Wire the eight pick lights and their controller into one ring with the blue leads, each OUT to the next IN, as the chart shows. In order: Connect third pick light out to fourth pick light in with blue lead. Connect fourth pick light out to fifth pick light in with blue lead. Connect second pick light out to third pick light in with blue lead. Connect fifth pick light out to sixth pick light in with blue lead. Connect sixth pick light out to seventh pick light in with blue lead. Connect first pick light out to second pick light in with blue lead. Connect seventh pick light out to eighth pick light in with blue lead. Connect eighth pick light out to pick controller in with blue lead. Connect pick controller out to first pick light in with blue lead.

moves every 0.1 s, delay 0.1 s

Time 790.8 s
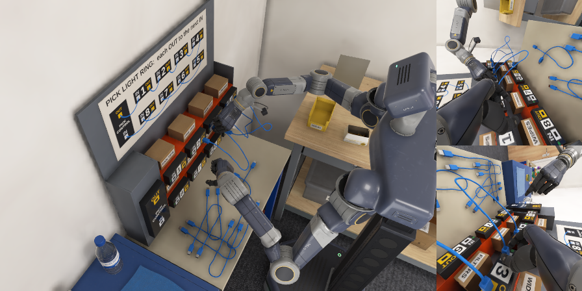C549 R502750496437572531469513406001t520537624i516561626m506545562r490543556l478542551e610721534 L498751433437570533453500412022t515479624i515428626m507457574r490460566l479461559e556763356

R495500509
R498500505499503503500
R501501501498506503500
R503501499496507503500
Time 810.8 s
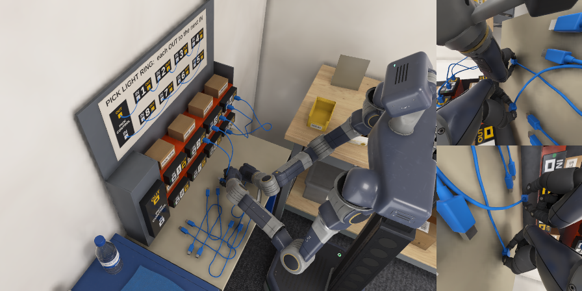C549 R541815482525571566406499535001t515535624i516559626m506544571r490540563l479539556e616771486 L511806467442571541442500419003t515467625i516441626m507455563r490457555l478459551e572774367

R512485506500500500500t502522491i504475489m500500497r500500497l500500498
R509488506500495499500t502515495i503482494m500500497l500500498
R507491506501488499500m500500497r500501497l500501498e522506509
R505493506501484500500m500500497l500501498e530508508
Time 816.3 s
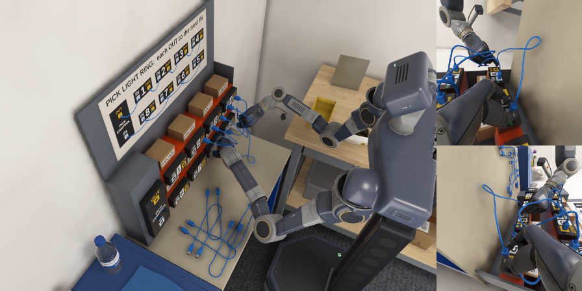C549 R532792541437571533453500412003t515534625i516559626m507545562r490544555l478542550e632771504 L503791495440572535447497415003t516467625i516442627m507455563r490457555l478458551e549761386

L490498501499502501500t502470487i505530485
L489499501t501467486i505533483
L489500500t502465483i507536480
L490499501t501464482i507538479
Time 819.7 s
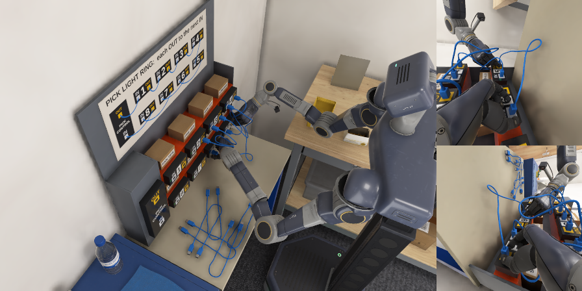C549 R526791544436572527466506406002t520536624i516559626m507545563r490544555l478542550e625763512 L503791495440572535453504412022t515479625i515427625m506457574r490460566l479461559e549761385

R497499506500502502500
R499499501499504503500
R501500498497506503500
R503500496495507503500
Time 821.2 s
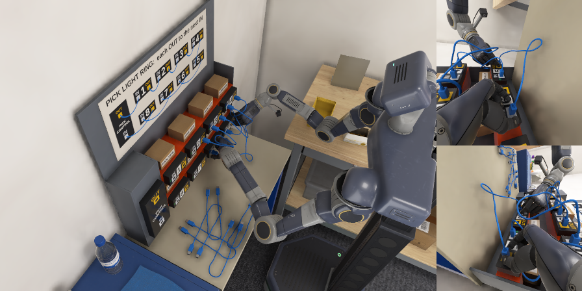C549 R527791544435571529458498409002t516535624i516559626m507545563r490544555l478542550e628767508 L502791496440572535453504412022t515479625i515427625m506457574r490460566l479461559e550761385

hold
Rt503532485i507466482m500500501r500499501l500500501 L508492495
Rt501515494i503484493m500500502r499500503l501498502 L515486491
Rt499494499i500505498m500500506r500498508l501498504 L523484486
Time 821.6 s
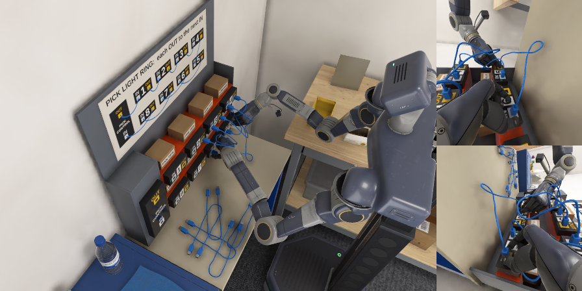C549 R527791544435571529458498409002t516535624i516559626m507545563r490543556l478542551e628767508 L505789494440572535453504412022t515479625i515427625m506457574r490460566l479461559e550762384

Rt499487500i499513499m500499506r500498506l500498505 L530485482
Rt499486500i499515499m500499505l500499504 L537487479
R503497498i500511500r500500502 L542490477
R508493496t500496500i500503500m500500502r500500502l501500502 L544491476
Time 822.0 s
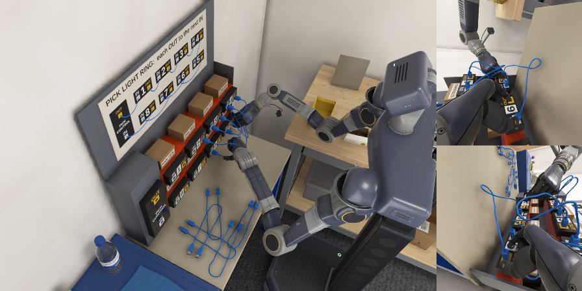C549 R528791543435571529458498409021t515522624i515572625m507544570r490541563l478539556e628767508 L519783487440572536453504412022t515479625i515427625m506457574r490460566l479461559e557767378

R514487493t501500500m500500504r500500502 L544491476l500500501
R523485488r500500502l500500502 L544492476
R530485483t500501500i500499500r500499501l500500502 L542492477
R537488479r500499501 L534493482
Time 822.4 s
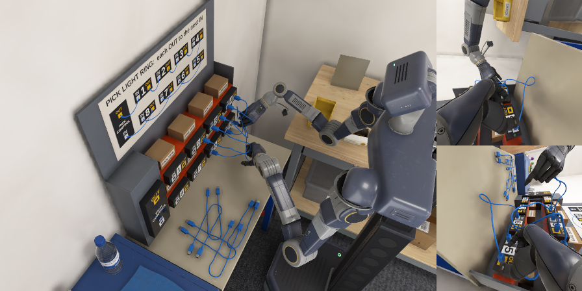C549 R535786539435571529458498409022t515521624i515573625m507544573r490541565l479539558e632770505 L537780477440572536453504412022t515479625i515427625m506457574r490460566l479461560e575776373

R542490477r500499501 L523496488
R544491476 L512499493499500500500
R544491476
R543491476
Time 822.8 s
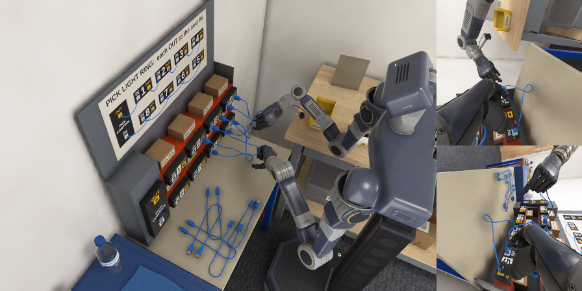C549 R553781530435570529457498410022t515521624i515573625m507544574r490540566l479539559e641776494 L546778472440572535453504412022t515479625i515427625m506457574r490460566l479461560e588779372

R541491477
R534493482
R524496487
R512498493
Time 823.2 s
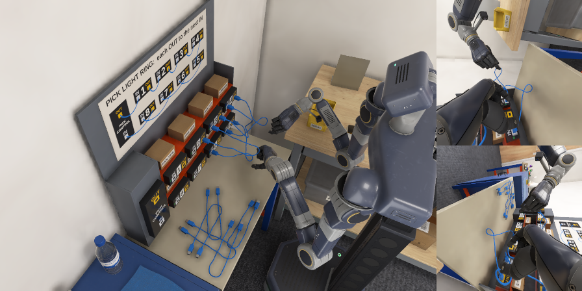C549 R569778521435570529457498410022t515521624i515573625m507544574r490540566l479539559e647779480 L546778472440572535453504412022t515479625i515427625m506457574r490460566l479461560e588779372

hold
hold
hold
hold
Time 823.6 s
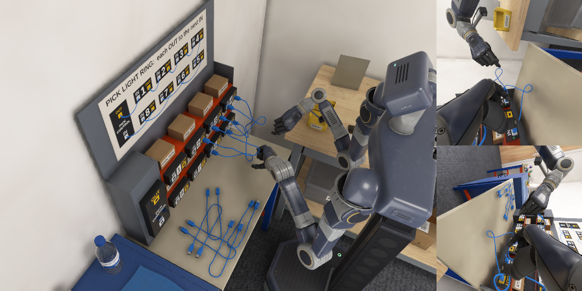C549 R571778520435571529458498409022t515521624i515573625m507544574r490540566l479539559e648780478 L545778472440572535453504412022t515479625i515427625m506457574r490460566l479461560e588779372

hold
L501499499
hold
hold
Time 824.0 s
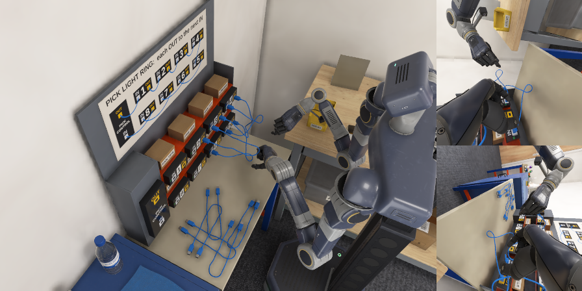C549 R571778520435571529458498409022t515521624i515573625m507544574r490540566l479539559e648779478 L546778472440572535453504412022t515479625i515427625m506457574r490460566l479461560e588779372

hold
hold
hold
hold
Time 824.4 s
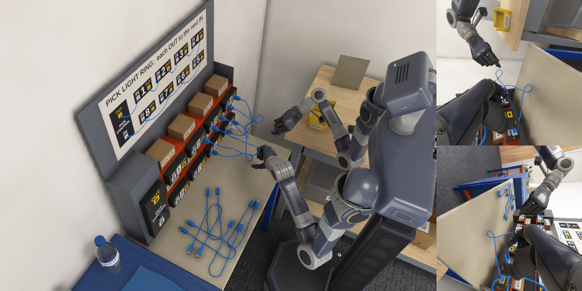C549 R571778520435571529458498409022t515521624i515573625m507544574r490540566l479539559e648779478 L546778472440572535453504412022t515479625i515427625m506457574r490460566l479461560e588779372

hold
hold
L510502494
L518504489
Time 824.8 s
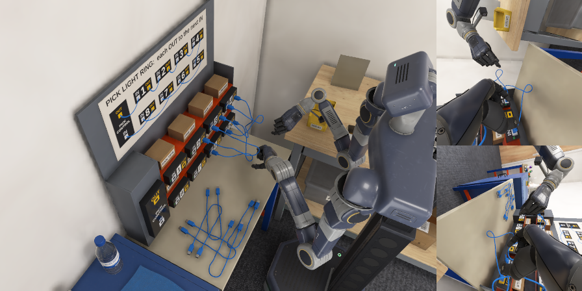C549 R571778520435571529458498409022t515521624i515573625m507544574r490540566l479539559e648779478 L546778472440572535453504412022t515479625i515427625m506457574r490460566l479461560e588779372

L521503483
L518501477
L503496469
L487492461
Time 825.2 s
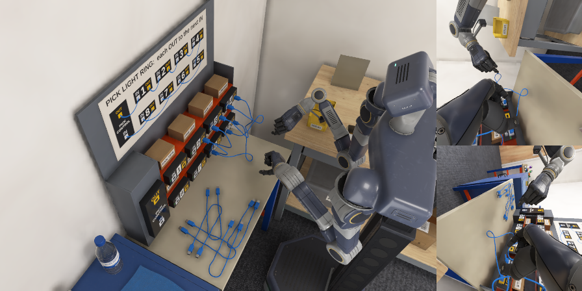C549 R571778520435571529458498409022t515521624i515573625m507544574r490540566l479539559e648779478 L554779464440572535453504412022t515479625i515427625m506457574r490460566l479461560e614778377

L476489458
L471487458
L468485461499500501500
L465484465
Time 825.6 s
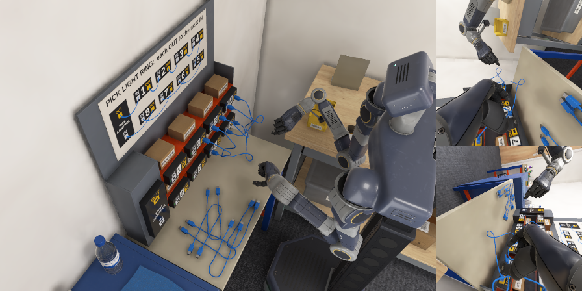C549 R571778520435571529458498409022t515521624i515573625m507544574r490540566l479539559e648779478 L543774447440572535453504412022t515479625i515427625m506457574r490460566l479461560e617778379

L463483470499500502500
L463483474498500502500
L470486480498499502500e457498480
L479490487
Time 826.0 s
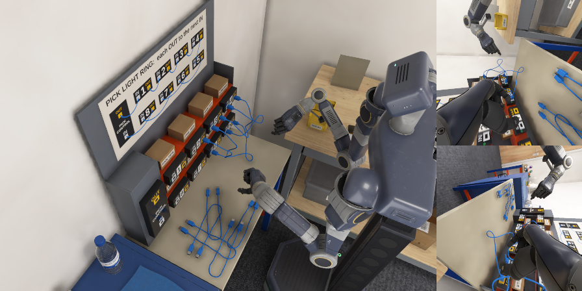C549 R571778520435571529458498409022t515521624i515573625m507544574r490540566l479539559e648779478 L527767434438571534453501412022t515479625i515427625m506457574r490460566l479461560e597780374

L490495493500500501500
hold
hold
hold
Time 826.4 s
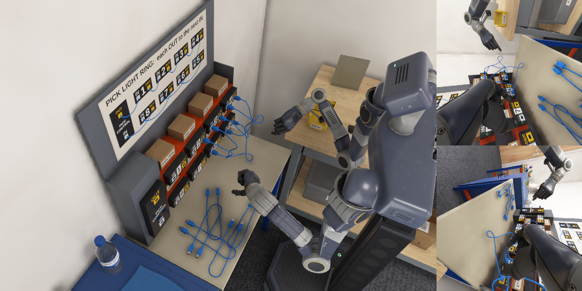C549 R571778520435571529458498409022t515521624i515573625m507544574r490540566l479539559e648780478 L523765432437570534453500412022t515479625i515427625m506457574r490460566l479461560e589779370

hold
hold
L500500500
L500501501
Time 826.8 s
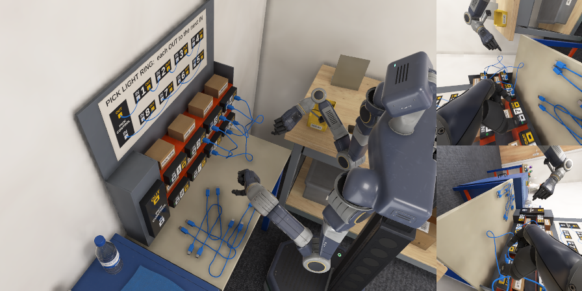C549 R571778520435571529458498409022t515521624i515573625m507544574r490540566l479539559e648780478 L523765432437570534453500412022t515479625i515427625m506457574r490460566l479461560e589779370

hold
hold
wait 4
R492493494t500502500i500498500 L499490505
R482486488t501511498i501490498m500500499r500500498l500500499 L496478512
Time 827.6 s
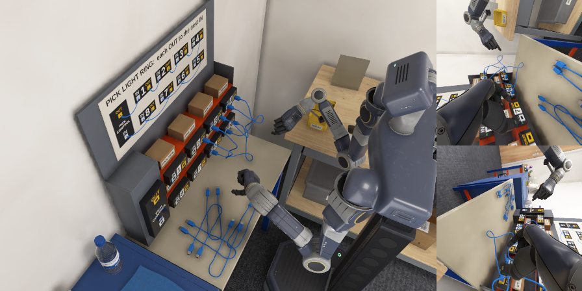C549 R571778520435571529458498409022t515521624i515573625m507544574r490540566l479539559e648780478 L523766433437570534453500412022t515479625i515427625m506457574r490460566l479461560e589779370

R472479483500501500500t500503500i500497500m499500500r500500499l501500500 L492467519
R465474479t501512498i501489498m500500498r500500498l500501498 L490460524
R462471476t499496501i499504501m500500501r500500501l500500501 L490455526
R462471476501501501500 L490454526
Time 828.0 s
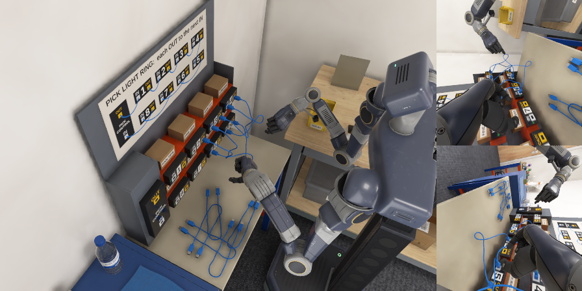C549 R559770513436571529457498410012t516528623i516566624m506544573r490540565l479539559e644779485 L519753440437570533453500412022t515479625i515427625m506457574r490460566l479461560e568773366

R462471476e477488531 L491454526
R462471476 L492456525
R462471476500501500500 L494465520
R462471476 L496476514
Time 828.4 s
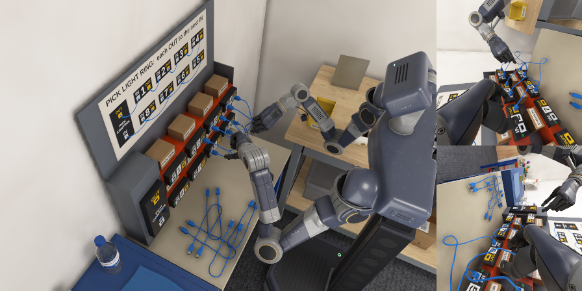C549 R542757503436571531456499410018t515524624i515570625m507544574r490540566l478539560e634773498 L515733452438571533453500412022t515479625i515427625m506457574r490460566l479461560e544756371

R462471476501501501500 L498488506
R461472477 L500496501
R458479483500501501500 L501499499
R456488492
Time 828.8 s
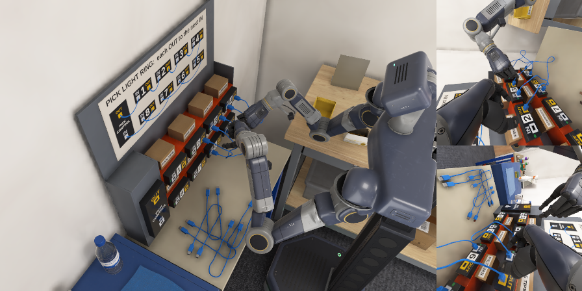C549 R524745493437571532455500411018t515524624i515570625m507544574r490540566l478539560e616763507 L513727456437571533453500412022t515479625i515427625m506457574r490460566l479461560e539751375

R464499501
R476506507
R490505507
R499501503
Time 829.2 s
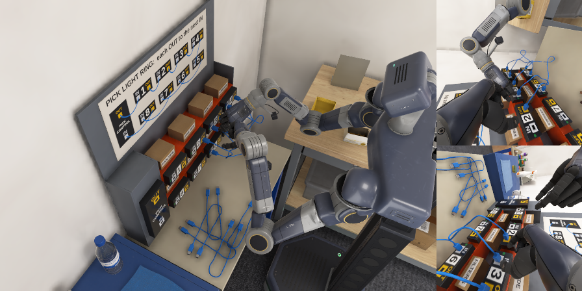C549 R508744492437571532454500411018t515524624i515570625m507544574r490540566l478539560e606756507 L513727456437570534453500412022t515479625i515427625m506457574r490460566l479461560e539751375

hold
hold
hold
hold
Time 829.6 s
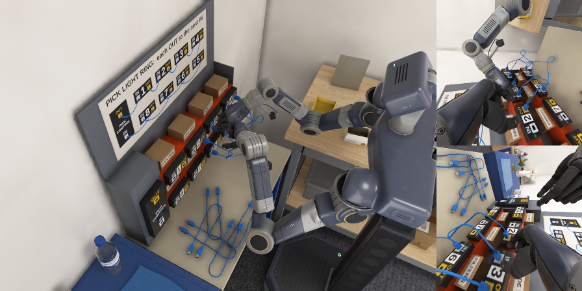C549 R508744493437570532454499411018t515524624i515570625m507544574r490540566l478539560e606756507 L513727456437570534453500412022t515479625i515427625m506457574r490460566l479461560e539751375

R501500500
hold
R501500500
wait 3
R498505501501500500500t500503500i500498500
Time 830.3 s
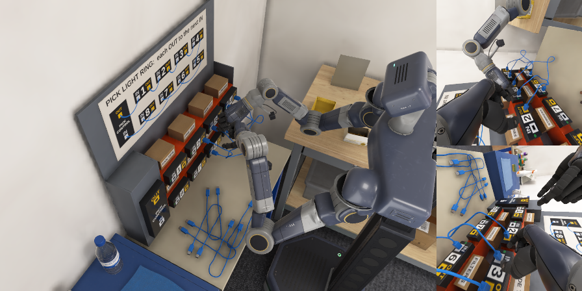C549 R508744493437570532454499411018t515524624i515570625m507544574r490540566l478539560e607756507 L513727456437570534453500412022t515479625i515427625m506457574r490460566l479461560e539751375

R495511503t501508499i501493499m500500498r500500499l501500498
R493513503501499501500t501503500i501498500m499500500r499500500l501500500
R493512503t500499500i500500501m500500501r500500501
R493510503i499502501r500500501l500500501
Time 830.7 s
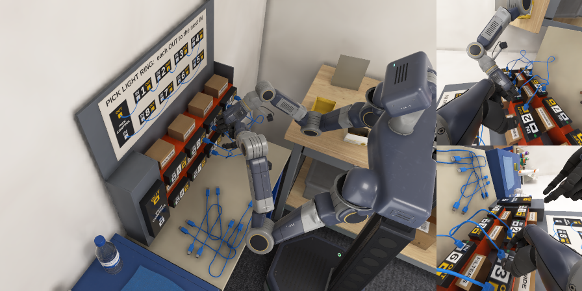C549 R505748494436570533454500411011t515529624i516566625m506544573r490540565l479539559e607757507 L513727456437570534453500412022t515479625i515427625m506457574r490460566l479461560e539751375

R494507503i499501500
R497504502
hold
hold
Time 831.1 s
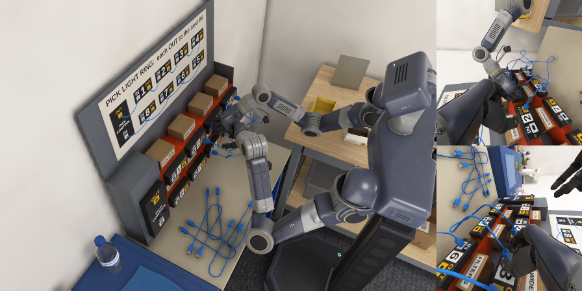C549 R502752495436569533455500411015t515526624i515568625m507544574r490540566l479539560e607757506 L513727456437570534453500412022t515479625i515427625m506457574r490460566l479461560e539751375

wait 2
Rt500504500i500496500
Ri500495500
Rt500504500
Rt500504500i500495500
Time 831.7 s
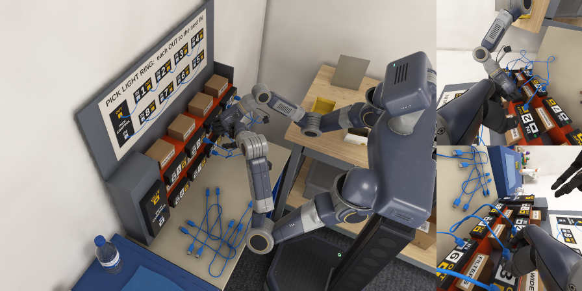C549 R502752495436569533455500411011t515528624i515565625m507544575r490540566l479539560e607757506 L513727456437570534453500412022t515479625i515427625m506457574r490460566l479461560e539751375

Ri501495500
Rt500503500i501495500
Rt500503500i501495500
Rt501511497i502488496m500500498r500500498l500500499
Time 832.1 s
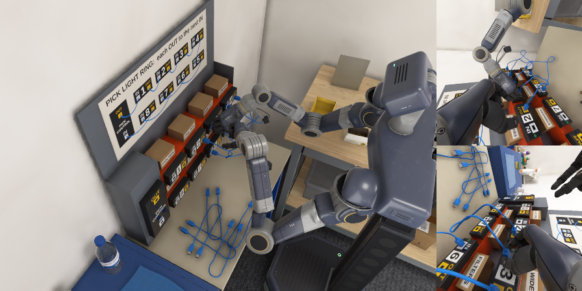C549 R502752495436569533455500411006t515532624i516561626m507544575r490540566l479539560e607757506 L513727456437570534453500412022t515479625i515427625m506457574r490460566l479461560e539751375

Rt502523491i504477489m500500497r500500497l501500497
Rt504533484i506468482m500500497
Ri506469483m500500497r500500497l501501497
Rt504532485i506468483m500500497r500500497l501500497
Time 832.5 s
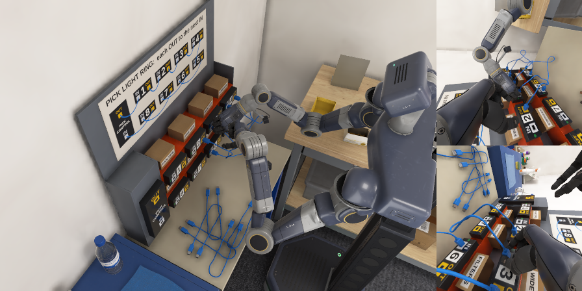C549 R502752495436569533455500411002t515534624i516558625m507544572r490540564l479539557e607757506 L513727456437570534453500412022t515479625i515427625m506457574r490460566l479461560e539751375

Rm500500497r500500497
Rm500500497r500500497l500500498
hold
Rm500500497r500501497l500501498
hold
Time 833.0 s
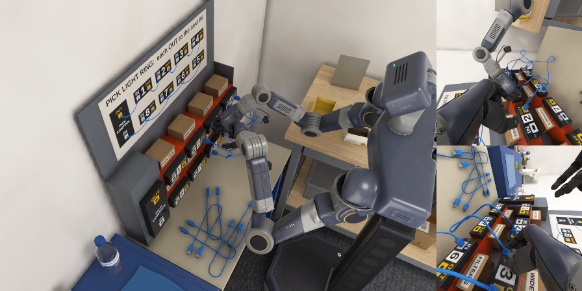C549 R502752495436569533455500411002t515534624i516558625m507544566r490540559l479540553e607757506 L513727456437570534453500412022t515479625i515427625m506457574r490460566l479461560e539751375

R502498499m500500497l500501498
hold
Rm500501497r499501499l500501499
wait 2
R502498499501499499500r500501499l500501499
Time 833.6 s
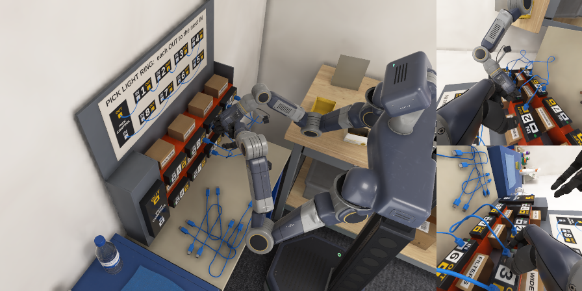C549 R502752495436570533455500411003t515534624i516558625m507545563r490541557l478541551e607757506 L513727456437570534453500412022t515479625i515427625m506457574r490460566l479461560e539751375

R501498499502499498500
R501498499503499498500
R501498500503498499500
R501498501503496498500
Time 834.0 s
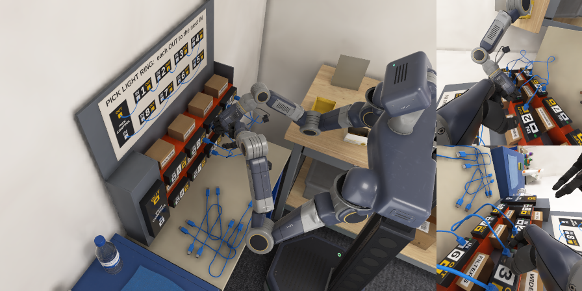C549 R502752495437570534456504410003t516534624i516558625m507545563r490542556l478542551e606756507 L513727456437570534453500412022t515479625i515427625m506457574r490460566l479461560e539751375

R500498502504496498500
R498497504503497499500
R497497506502498499500
R496498507
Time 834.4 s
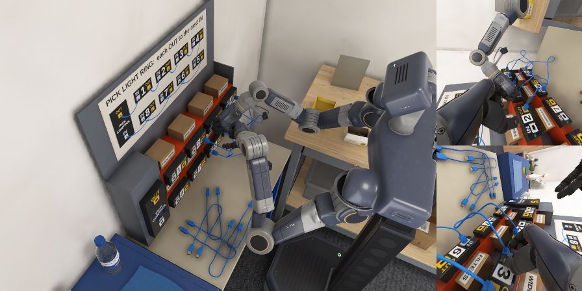C549 R502751496437571533462509408002t517534624i516559625m507545563r490542556l478542551e604754508 L513727456437570534453500412022t515479625i515427625m506457574r490460566l479461560e539751375

R495499508
R494498507
R494497506
R495498508
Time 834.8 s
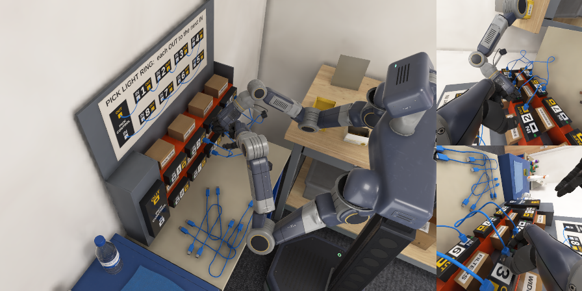C549 R501751496438571533463510408002t519535624i516559625m507545562r490542556l478542551e603752508 L514727455437570534453500412022t515479625i515427625m506457574r490460566l479461560e539751375

R496499509t498531486r500501500
R499500506499503503500
R501500502497506504500
R503500499495507504500
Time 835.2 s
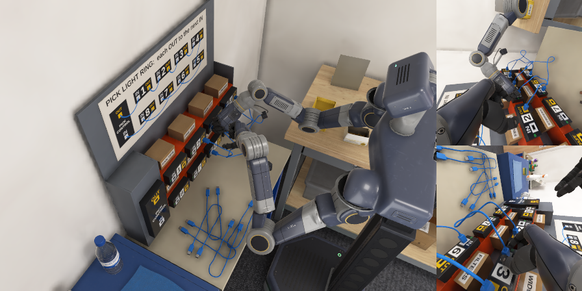C549 R501751496437571533461508408002t518535624i516559625m507545562r490543556l478542551e604753508 L513727455437570534453500412022t515479625i515427625m506457574r490460566l479461560e539751375

R504500498495506503500
R504500498497504502500
hold
hold
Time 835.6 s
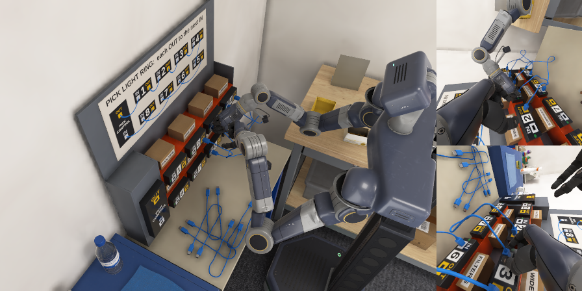C549 R502752495437570534454501411003t515534624i516558625m507545562r490543556l478542551e606756506 L513727456437570534453500412022t515479625i515427625m506457574r490460566l479461560e539751375

hold
Rt502524490i505475488 L503506495500496500500
Rt501509497i502491497 L504514491500492500500
Rt500499500i500501500 L505522486500488500500
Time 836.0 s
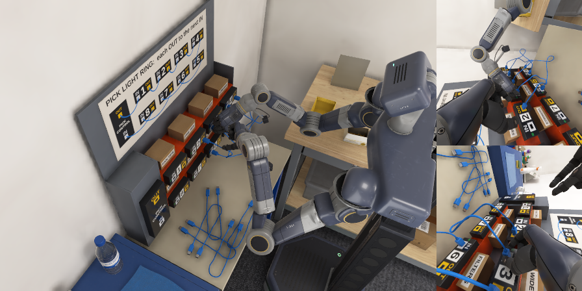C549 R502752495437570534454501411003t515534624i516559625m507545562r490543556l478542551e606757506 L513729454436570531456500410022t515479625i515427625m506457574r490460566l479461560e540752374

Rt500498500i500502500 L505528483500484500500
Rt500497500i499503500 L506531481500483500500
R503498498t500497500i499504500 L506531481500483500500
R509492496t500489500i499511500m500499505r500499502l500498504 L505531481500482500500
